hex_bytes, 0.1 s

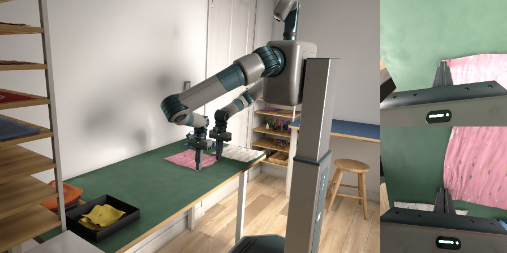R 184 602 1686, -2 100 1, -80 -2 59, 1. L 59 603 1522, -2 100 2, -80 -3 60, 0. Base. Camera 1396, 1 24 97, 100 -2 0

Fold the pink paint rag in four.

8057787FE800800800F7E80E77D7FD800800800F6A800800800
